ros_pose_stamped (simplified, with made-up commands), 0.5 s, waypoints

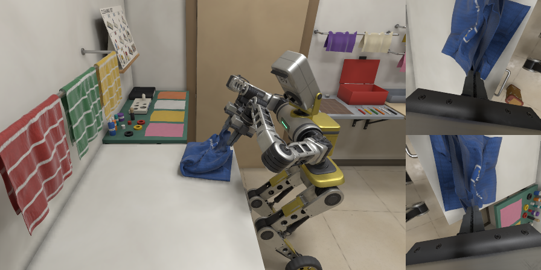R 393 -39 941, 48 -1 -88, 88 -1 48, 3. L 391 112 940, 48 -1 -87, -87 2 -48, 3. Base. Camera 581 1110 1526, -6 -88 -48, -100 5 2
right_pose: {position: {x: 0.3932, y: -0.0388, z: 0.9406}, orientation: {x: 0.691, y: 0.679, z: 0.174, w: 0.178}}
right_gripper: {position: 0.0027}
left_pose: {position: {x: 0.3914, y: 0.1122, z: 0.9402}, orientation: {x: -0.677, y: 0.692, z: -0.180, w: 0.174}}
left_gripper: {position: 0.0029}
base: {forward: 0.0000, left: 0.0000, turn_left: 0.000}

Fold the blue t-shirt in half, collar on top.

right_pose: {position: {x: 0.4196, y: -0.0437, z: 1.0090}, orientation: {x: 0.673, y: 0.663, z: 0.228, w: 0.236}}
right_gripper: {position: 0.0000}
left_pose: {position: {x: 0.4226, y: 0.1108, z: 1.0089}, orientation: {x: -0.661, y: 0.674, z: -0.237, w: 0.229}}
left_gripper: {position: 0.0000}
base: {forward: 0.0001, left: 0.0000, turn_left: 0.000}
